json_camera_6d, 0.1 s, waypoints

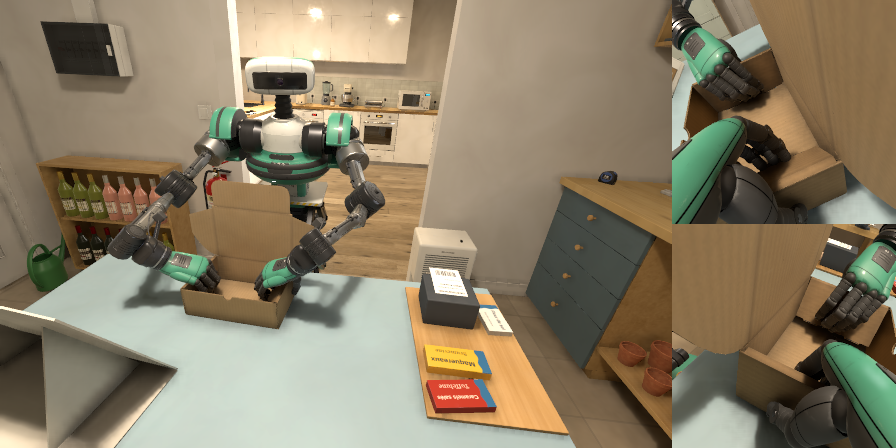R -350 157 838, 6 66 75, 100 -1 -7, 2, tips 20 41 122, 16 59 125, 4 58 123, -12 56 121, -27 55 109. L -138 170 804, 0 74 68, 99 11 -12, 48, tips 15 -17 124, 21 -77 124, 4 -84 125, -12 -85 121, -27 -78 109. Base. Camera 1341, 4 -90 -43
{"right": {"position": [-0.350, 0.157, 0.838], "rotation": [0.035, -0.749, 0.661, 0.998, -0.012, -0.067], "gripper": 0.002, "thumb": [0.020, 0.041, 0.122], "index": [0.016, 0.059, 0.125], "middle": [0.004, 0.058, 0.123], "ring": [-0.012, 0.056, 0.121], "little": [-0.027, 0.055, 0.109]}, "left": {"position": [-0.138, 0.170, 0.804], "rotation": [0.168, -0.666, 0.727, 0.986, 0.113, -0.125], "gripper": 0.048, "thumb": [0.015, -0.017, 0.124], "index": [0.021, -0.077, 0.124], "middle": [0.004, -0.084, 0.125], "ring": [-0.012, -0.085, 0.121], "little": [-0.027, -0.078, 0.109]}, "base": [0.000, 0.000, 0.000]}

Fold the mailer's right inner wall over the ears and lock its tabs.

{"right": {"position": [-0.350, 0.168, 0.844], "rotation": [0.047, -0.757, 0.652, 0.998, 0.002, -0.070], "gripper": 0.000, "thumb": [0.020, 0.070, 0.106], "index": [0.019, 0.038, 0.117], "middle": [0.005, 0.053, 0.122], "ring": [-0.013, 0.053, 0.120], "little": [-0.027, 0.055, 0.109]}, "left": {"position": [-0.136, 0.177, 0.806], "rotation": [0.167, -0.686, 0.708, 0.984, 0.071, -0.164], "gripper": 0.030, "thumb": [0.015, -0.022, 0.123], "index": [0.021, -0.073, 0.125], "middle": [0.004, -0.082, 0.125], "ring": [-0.012, -0.084, 0.121], "little": [-0.027, -0.077, 0.109]}, "base": [0.000, 0.000, 0.000]}
